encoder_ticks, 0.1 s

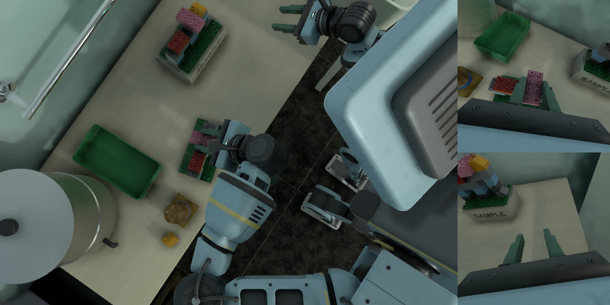R joints 40 -10 -2 130 0 -83 167, 549 -187 81, 80 15 -58, 18 -98 0, 41. L joints 111 43 -91 130 -149 98 99, 533 194 113, 71 19 -68, 26 -97 0, 30. Torso joints 310. Base. Camera 409 249 1014, 6 -7 -100, -83 -56 -1
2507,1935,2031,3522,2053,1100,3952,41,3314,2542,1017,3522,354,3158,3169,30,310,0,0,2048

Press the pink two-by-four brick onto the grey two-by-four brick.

2507,1935,2031,3522,2053,1100,3952,41,3308,2541,1013,3520,345,3155,3172,0,310,0,0,2048
